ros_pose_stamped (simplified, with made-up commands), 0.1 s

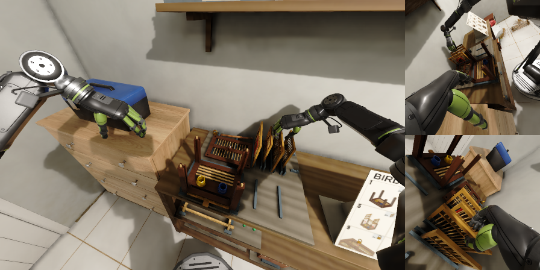R 561 -429 982, 17 -5 -98, 29 96 0, 26, tips 15 26 125, 21 67 125, 4 68 126, -12 68 122, -28 70 110. L 452 225 1135, 0 0 -100, -1 100 0, 96, tips 15 12 123, 21 -106 124, 4 -106 125, -13 -107 122, -28 -104 102. Base. Camera 107 -7 1426, 74 -5 -67, -7 -100 0
right_pose: {position: {x: 0.5613, y: -0.4290, z: 0.9820}, orientation: {x: 0.147, y: 0.985, z: -0.014, w: 0.087}}
right_gripper: {position: 0.0262}
right_thumb: {thumb_x: 0.0149, thumb_y: 0.0263, thumb_z: 0.1247}
right_index: {index_x: 0.0212, index_y: 0.0672, index_z: 0.1252}
right_middle: {middle_x: 0.0041, middle_y: 0.0677, middle_z: 0.1258}
right_ring: {ring_x: -0.0121, ring_y: 0.0682, ring_z: 0.1218}
right_little: {little_x: -0.0279, little_y: 0.0702, little_z: 0.1095}
left_pose: {position: {x: 0.4522, y: 0.2250, z: 1.1348}, orientation: {x: 0.007, y: -1.000, z: -0.002, w: 0.001}}
left_gripper: {position: 0.0960}
left_thumb: {thumb_x: 0.0151, thumb_y: 0.0120, thumb_z: 0.1231}
left_index: {index_x: 0.0211, index_y: -0.1057, index_z: 0.1242}
left_middle: {middle_x: 0.0040, middle_y: -0.1062, middle_z: 0.1253}
left_ring: {ring_x: -0.0125, ring_y: -0.1069, ring_z: 0.1215}
left_little: {little_x: -0.0281, little_y: -0.1044, little_z: 0.1022}
base: {forward: 0.0000, left: 0.0000, turn_left: 0.000}

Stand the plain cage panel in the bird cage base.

right_pose: {position: {x: 0.5614, y: -0.4289, z: 0.9759}, orientation: {x: 0.147, y: 0.985, z: -0.014, w: 0.087}}
right_gripper: {position: 0.0261}
right_thumb: {thumb_x: 0.0152, thumb_y: 0.0269, thumb_z: 0.1241}
right_index: {index_x: 0.0207, index_y: 0.0669, index_z: 0.1251}
right_middle: {middle_x: 0.0041, middle_y: 0.0679, middle_z: 0.1253}
right_ring: {ring_x: -0.0121, ring_y: 0.0686, ring_z: 0.1218}
right_little: {little_x: -0.0278, little_y: 0.0701, little_z: 0.1095}
left_pose: {position: {x: 0.4524, y: 0.2250, z: 1.1347}, orientation: {x: 0.007, y: -1.000, z: -0.002, w: 0.001}}
base: {forward: -0.0002, left: 0.0000, turn_left: 0.000}
